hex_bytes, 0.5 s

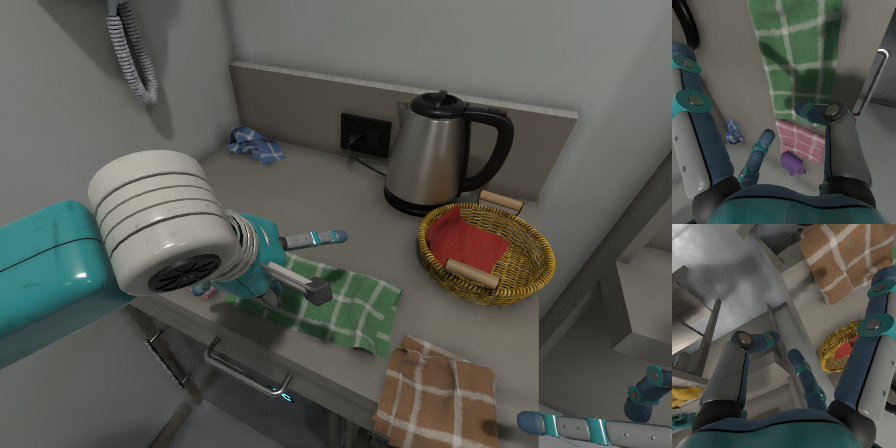R 248 295 78, 3 94 34, 11 -34 93, 18, tips 0 -15 123, 96 0 109, 0 16 123, -96 0 109. L -83 307 270, 11 82 56, 33 50 -80, 36, tips 0 24 123, 96 0 108, 0 -25 123, -93 0 111. Base. Head 13 41. Camera 533, 0 66 75, 100 0 0

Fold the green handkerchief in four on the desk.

800800800800800800DB280080080080080080080080080080080080097C87A85D6816384BAB75800800800800800800800800800800800800800800800800800
